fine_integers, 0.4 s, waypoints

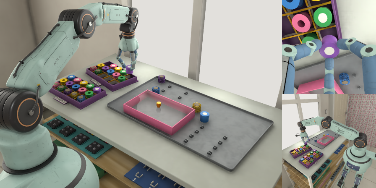R 146 -667 86, 1 0 -100, -81 -58 -1, 32, tips 0 -23 147, 21 12 146, -22 13 146. Base. Camera -785 312 737, 56 -64 -52, -76 -65 -2
14576,-66695,8593,-27882,14279,-191,3231,0,-2292,14673,2080,1210,14648,-2171,1332,14641,0,0,0

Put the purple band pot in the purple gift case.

14677,-66687,6937,-27960,14221,-216,1826,0,-1930,14535,1633,915,14522,-1726,1103,14470,-57,1,-1
